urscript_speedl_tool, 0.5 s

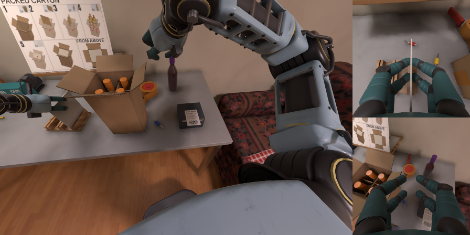R -47 153 384, -33 64 69, 90 0 43, 18, tips 18 -17 131, 19 17 131, -19 17 131, -19 -17 131. L -500 371 368, 1 71 71, 100 0 -1, 0, tips 19 6 130, 19 -6 130, -19 -7 131, -19 6 131. Base. Head -23 52. Camera 509, 0 79 62, 100 0 0

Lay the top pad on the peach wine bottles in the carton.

speedl(in_tool([0.000, 0.000, 0.000, 0.00, 0.00, 0.00]), a=5) # right
rq_move(214) # right
set_thumb([0.000, 0.000, 0.000]) # right
set_index([0.000, 0.000, 0.000]) # right
set_middle([0.000, 0.000, 0.000]) # right
set_ring([0.000, 0.000, 0.000]) # right
speedl(in_tool([0.110, 0.000, -0.109, 0.00, 0.00, 0.00]), a=5) # left
rq_move(254) # left
set_thumb([0.000, 0.000, 0.000]) # left
set_index([0.000, 0.000, 0.000]) # left
set_middle([0.000, 0.000, 0.000]) # left
set_ring([0.000, 0.000, 0.000]) # left
set_base([0.000, 0.000, 0.000])
set_head([0.00, 0.00])
